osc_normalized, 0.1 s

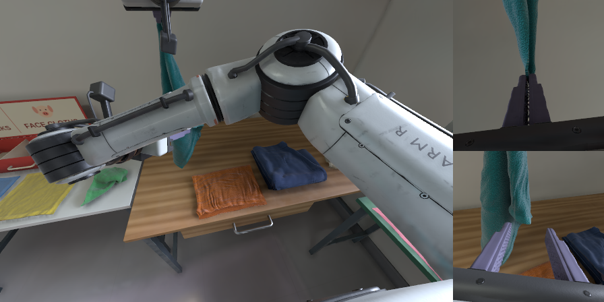R 549 49 1125, 82 -41 -40, -45 -89 0, 56. L 670 38 1369, 96 17 -24, -18 98 0, 3. Base. Head -12 42. Camera 152 -17 1369, 73 -15 -67, -21 -98 0

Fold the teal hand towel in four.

[0.000, 0.000, 0.000, 0.000, 0.000, 0.000, 0.12, 0.000, 0.000, 0.000, 0.000, 0.000, 0.000, 0.91, 0.000, 0.000, 0.000, 0.000, 0.000]
